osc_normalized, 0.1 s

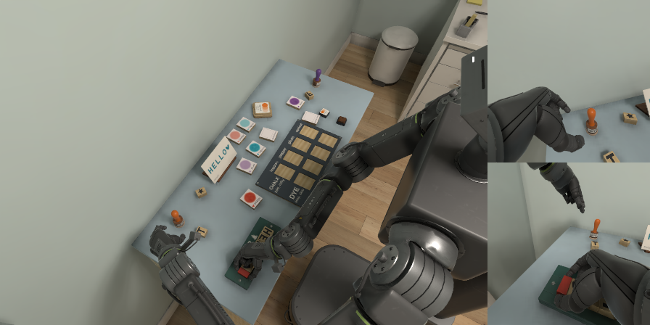R 370 269 880, -2 57 -82, 100 2 0, 21, tips 13 15 104, 13 62 105, 5 37 63, -8 34 56, -18 33 50. L 581 303 976, 18 -54 -82, -98 -16 -11, 29, tips 12 -11 104, 12 -68 105, 5 -37 62, -8 -34 56, -18 -33 50. Base. Camera 219 455 1828, 31 -44 -84, -84 -54 -3

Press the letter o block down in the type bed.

[0.000, 0.000, 0.000, 0.000, 0.000, 0.000, 0.61, 0.000, 0.010, 0.000, 0.000, 0.000, 0.000, 0.000, 0.000, 0.000, 0.000, 0.000, 0.000, 0.000, 0.000, 0.000, 0.000, 0.000, 0.000, 0.000, 0.000, 0.000, 0.29, 0.000, 0.000, 0.000, 0.000, 0.000, 0.000, 0.000, 0.000, 0.000, 0.000, 0.000, 0.000, 0.000, 0.000, 0.000, 0.000, 0.000, 0.000]
